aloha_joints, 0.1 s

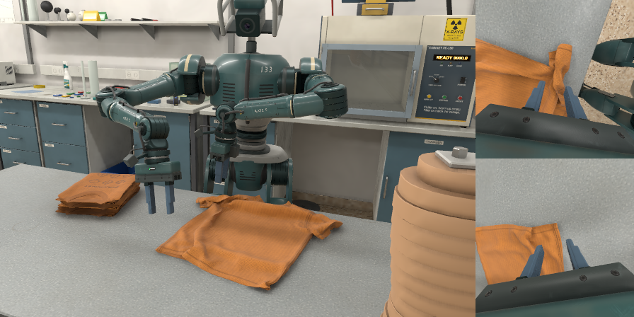R joints 76 40 -85 90 73 -71 64, 553 -175 900, 25 13 -96, -21 -96 -18, 44. L joints 87 8 -101 110 84 -75 0, 310 -58 909, -2 -9 -100, -98 21 0, 38. Torso joints 411. Base. Camera 1368 119 1302, -95 -11 -29, -12 99 2
[1.527, 0.142, -1.762, 1.919, 1.462, -1.306, 0.005, 0.35, 1.328, 0.704, -1.492, 1.563, 1.276, -1.232, 1.120, 0.40, 0.411, 0.000, 0.000, 0.000]

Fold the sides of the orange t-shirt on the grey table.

[1.523, 0.142, -1.766, 1.919, 1.455, -1.302, 0.007, 0.35, 1.325, 0.696, -1.496, 1.557, 1.265, -1.229, 1.127, 0.40, 0.411, 0.000, 0.000, 0.000]
